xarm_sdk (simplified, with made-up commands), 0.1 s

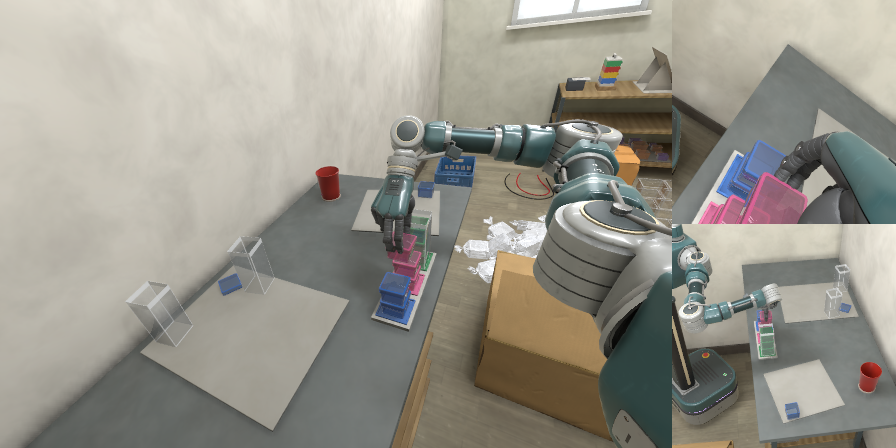R 191 -470 152, -3 4 -100, 59 81 1, 49, tips 15 15 124, 24 79 126, 7 79 125, -10 43 56, -22 42 51. Base. Camera 339 59 577, -2 -83 -56, -99 11 -13
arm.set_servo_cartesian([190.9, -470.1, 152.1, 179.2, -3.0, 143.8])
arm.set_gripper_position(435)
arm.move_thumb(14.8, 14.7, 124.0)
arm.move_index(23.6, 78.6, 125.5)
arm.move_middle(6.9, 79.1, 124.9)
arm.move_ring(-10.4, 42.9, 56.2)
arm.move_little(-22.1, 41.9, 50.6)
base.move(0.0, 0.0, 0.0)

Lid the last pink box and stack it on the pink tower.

arm.set_servo_cartesian([181.0, -473.6, 146.8, 179.4, -4.6, 144.7])
arm.set_gripper_position(301)
arm.move_thumb(19.4, 59.9, 108.0)
arm.move_index(21.4, 54.6, 120.4)
arm.move_middle(5.9, 56.9, 118.0)
arm.move_ring(-10.7, 42.4, 56.0)
arm.move_little(-21.4, 41.0, 51.0)
